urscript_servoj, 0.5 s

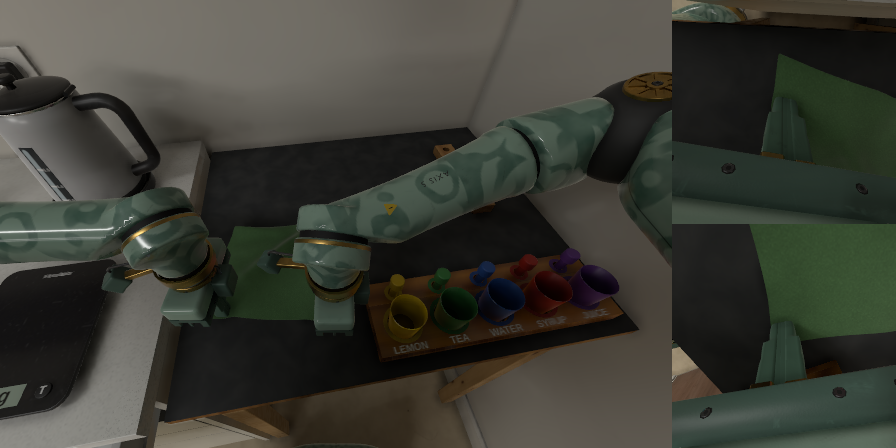R joints 102 10 -108 117 -122 87 -8, 337 1 893, 3 -1 -100, 100 0 3, 0. L joints 86 51 -95 134 -138 103 141, 347 186 893, 1 0 -100, 100 -1 1, 0. Torso joints 303. Base. Head 0 50. Camera 157 0 1334, 64 0 -77, 0 -100 0
servoj([1.7765, 0.1699, -1.8933, 2.0400, -2.1346, 1.5235, -0.1314]) # right
rq_move(255) # right
servoj([1.5094, 0.8944, -1.6565, 2.3399, -2.4089, 1.7933, 2.4671]) # left
rq_move(255) # left
set_torso([0.303])
set_base([0.000, 0.000, 0.0000])
set_head([0.0017, 0.8735])

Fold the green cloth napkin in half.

servoj([1.7661, 0.1519, -1.8958, 2.1063, -2.1635, 1.5367, -0.0497]) # right
rq_move(254) # right
servoj([1.4842, 0.9084, -1.6690, 2.4348, -2.4512, 1.8170, 2.5370]) # left
set_head([0.0030, 0.8738])
